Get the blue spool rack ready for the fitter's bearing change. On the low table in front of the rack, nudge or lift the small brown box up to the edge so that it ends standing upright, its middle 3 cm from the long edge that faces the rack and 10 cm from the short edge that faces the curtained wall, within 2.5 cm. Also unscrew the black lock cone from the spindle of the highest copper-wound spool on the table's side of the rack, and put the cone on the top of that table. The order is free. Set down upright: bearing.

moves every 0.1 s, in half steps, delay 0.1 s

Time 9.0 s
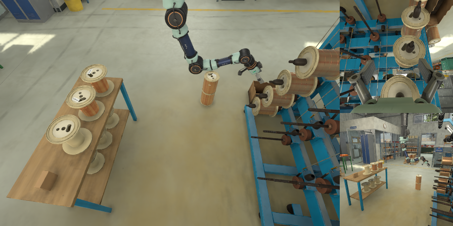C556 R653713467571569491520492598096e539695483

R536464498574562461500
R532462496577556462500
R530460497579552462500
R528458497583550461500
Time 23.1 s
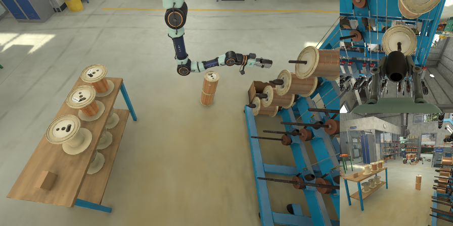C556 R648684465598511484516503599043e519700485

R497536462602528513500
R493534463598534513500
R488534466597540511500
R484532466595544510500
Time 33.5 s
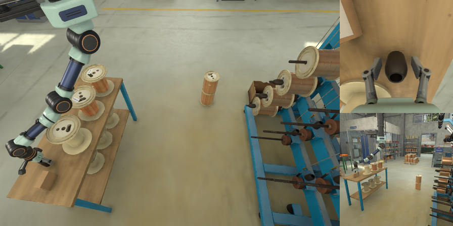C556 R298751335500600499401500514069e348671389

R500438498480500501500
R503422495474498503500
R508418488472498503500
R519430470470500503500
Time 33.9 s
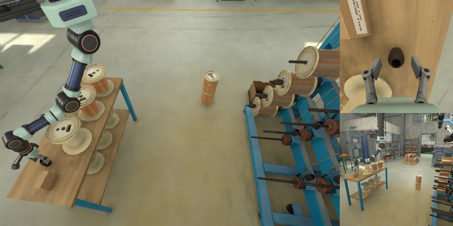C556 R298738335498599486401500513069e354680397

R530448452472500503500
R545470431472500503500
R555486419472500503500
R555494421476500502500
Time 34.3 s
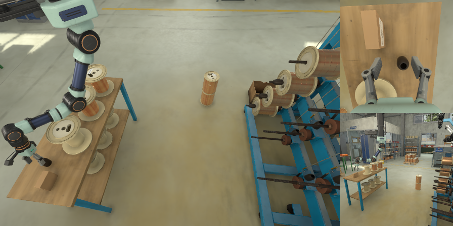C556 R304727325495594466401500513069e359684400

R547496431480500501500
R533498447484500501500
R523500468490500500500
R512502486494500501500
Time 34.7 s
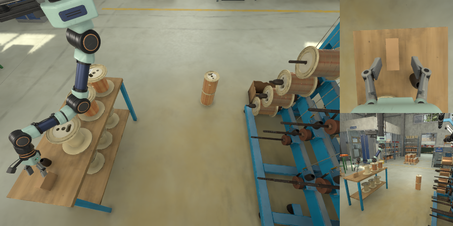C556 R314726311494588453401500513069e364686399

hold
hold
hold
R498506498
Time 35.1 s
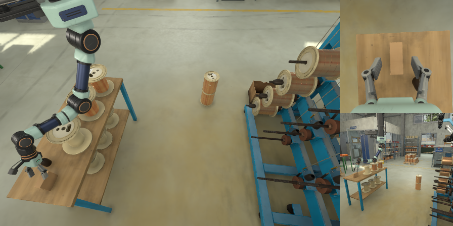C556 R316726309493587450401500513069e365686399

R499514496
R499526494
R501536492
R500544490
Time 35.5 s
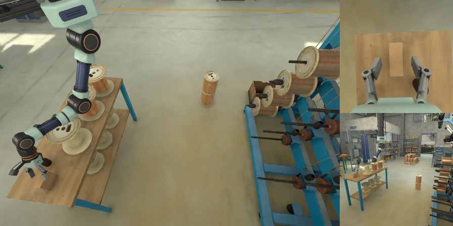C556 R315729308493587450401500513069e365686398

R498546488
R498542490
R499532492
R499522494
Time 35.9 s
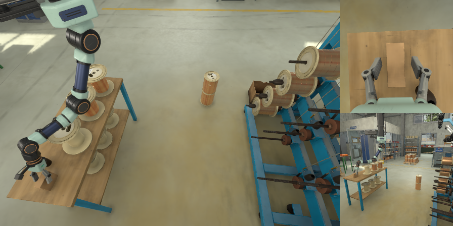C556 R315738306494587451401500513069e364685397

R499512496
R500506498
R500502500
hold
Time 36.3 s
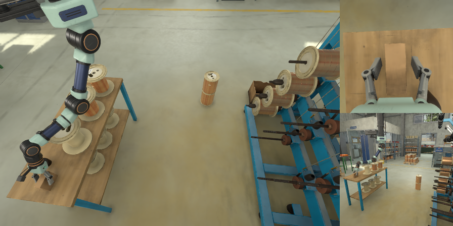C556 R315741305493587450401500513069e363684396

hold
R500500500500500500463
R500500500
hold
hold
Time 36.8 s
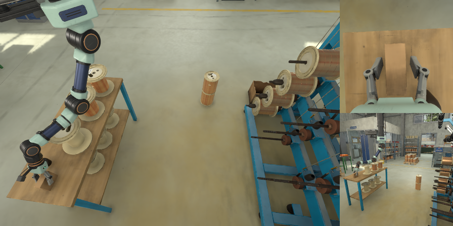C556 R315741305493587450401500513059e363684396

hold
hold
hold
R502496500500500500496
R504490499
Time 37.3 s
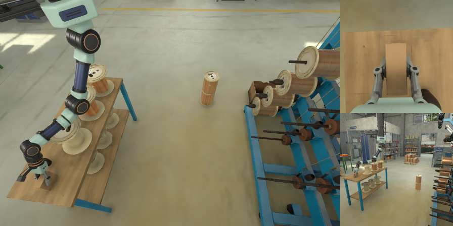C556 R315741305493587450401500513036e364684396

R516482497
R527478491
R549480487
R565484487
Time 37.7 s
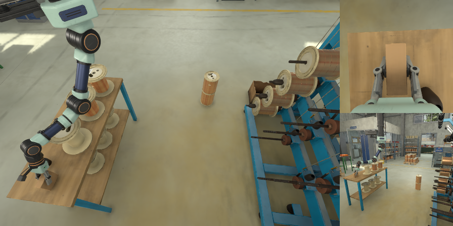C556 R318739305493587450401500513036e366685396

R575490485
R578494484
R580496482
R578500484
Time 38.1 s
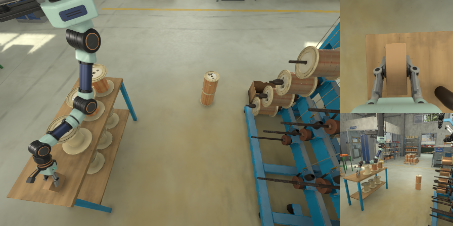C556 R334737302493587450401499513036e373689398

R567500486
R551500489
R533498492
R517498495
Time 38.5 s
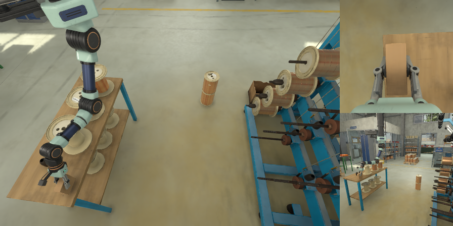C556 R347738299493587450401499513036e379690399

R506498497
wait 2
R500496500
hold
R500500500
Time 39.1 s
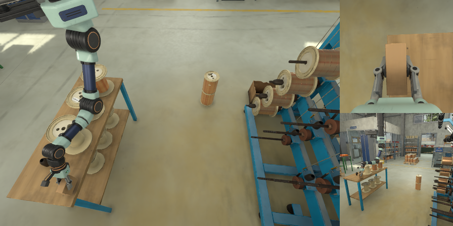C556 R350738298493587450401500513036e380691399

R500506500
R500512500
R500514500
R498512498
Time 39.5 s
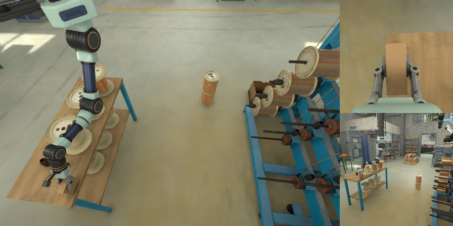C556 R350740298493587450401500513036e380691399

R498508500
hold
R500502500
hold
hold
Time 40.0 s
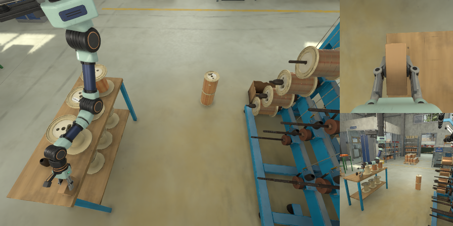C556 R350742298493587450401500513036e380691399

R500496500
hold
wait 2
R500500498500500500524
hold
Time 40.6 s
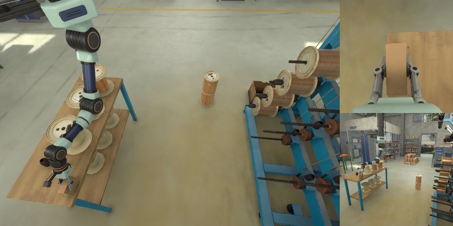C556 R350742298493587450401500513036e380691399

hold
hold
hold
R500496502
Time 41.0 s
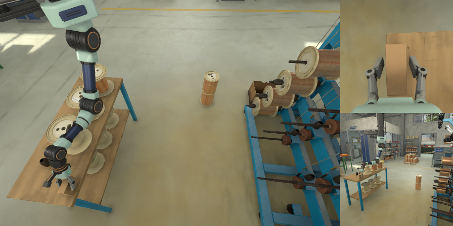C556 R350741298493587450401500513060e380691399

R501488504
R502468510
R502450514500500500511
R503430520
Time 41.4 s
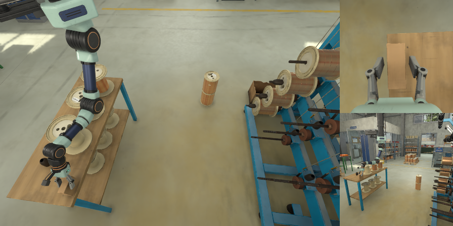C556 R350737299493586450401500513060e380691400

R502414524502500500522
R502414522
R501420518500500500509
R503438516
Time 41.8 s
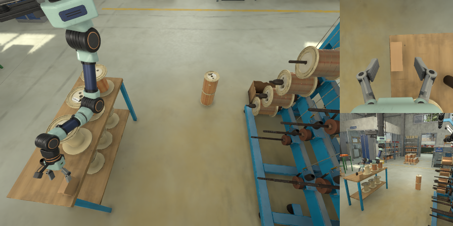C556 R351720304493586450401500513083e381692402

R502460512
R501480506
hold
R500498500
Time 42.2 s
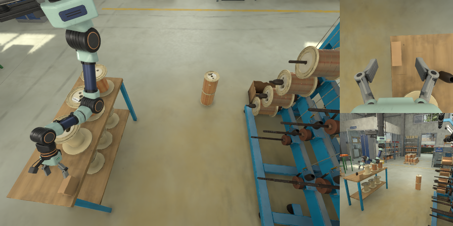C556 R351712306493586450401500513086e380692401

hold
hold
hold
hold
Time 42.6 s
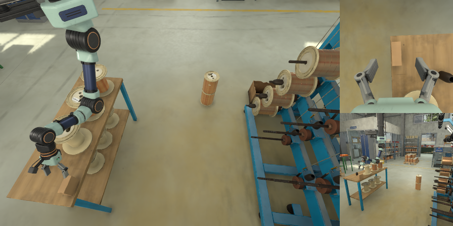C556 R351712306493586450401500513086e380692401

hold
hold
hold
hold
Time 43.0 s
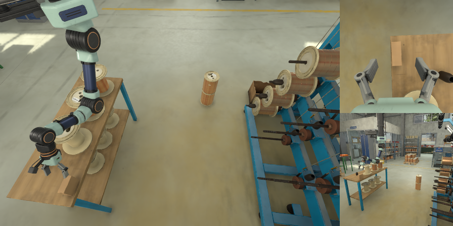C556 R351712306493586450401500513086e380692401

done
